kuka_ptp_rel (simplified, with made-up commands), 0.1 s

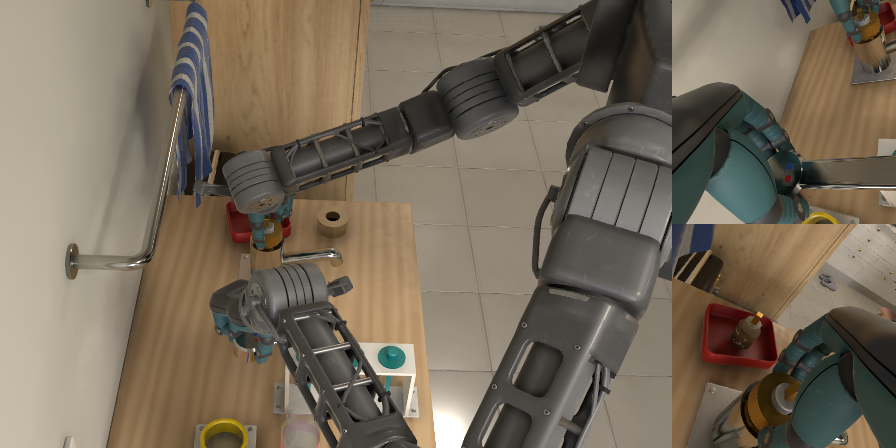R joints 43 -6 -58 48 3 -103 126, 552 -58 115, 0 -1 -100, 14 -99 1, 45, tips 15 16 124, 25 75 125, 7 77 125, -10 43 56. L joints -1 57 -26 123 39 -54 16, 431 236 207, 0 0 -100, -88 47 0, 36, tips 15 -20 124, 23 -71 125, 6 -70 125, -10 -43 56. Torso joints 702. Base. Camera 60 919 1155, 26 -68 -68, -91 -40 5

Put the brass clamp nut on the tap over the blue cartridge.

R: PTP_REL {A1 0.25, A2 0.77, A3 -1.44, A4 1.07, A5 0.95, A6 0.24, A7 -0.50}
R: GRIP(51.1)
R: SET_thumb({thumb_x 0.2, thumb_y -1.6, thumb_z 0.1})
R: SET_index({index_x 0.2, index_y 1.8, index_z 0.1})
R: SET_middle({middle_x 0.1, middle_y 1.8, middle_z 0.1})
L: PTP_REL {A1 0.05, A2 -0.03, A3 -0.01, A4 -0.02, A5 0.01, A6 -0.02, A7 -0.02}
L: GRIP(20.5)
